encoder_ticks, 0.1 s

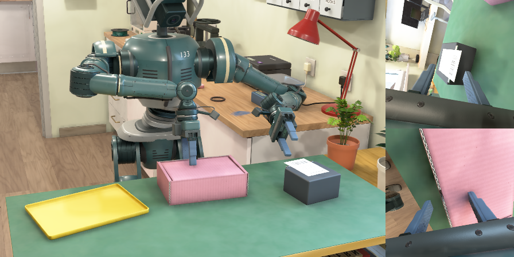R joints 95 18 -96 99 -101 83 -8, 473 -14 73, 26 -1 -97, 97 1 26, 69. L joints 10 63 -18 129 -164 50 -31, 515 297 111, 93 -8 -36, -37 -9 -92, 54. Torso joints 361. Base. Camera 1961 -425 697, -91 26 -32, 27 96 2
3128,2249,953,3170,898,2988,1954,69,2159,2760,1847,3515,185,2617,1695,54,361,0,0,2048

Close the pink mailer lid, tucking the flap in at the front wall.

3123,2246,950,3161,904,2987,1946,68,2162,2759,1845,3512,186,2616,1693,54,361,0,0,2048
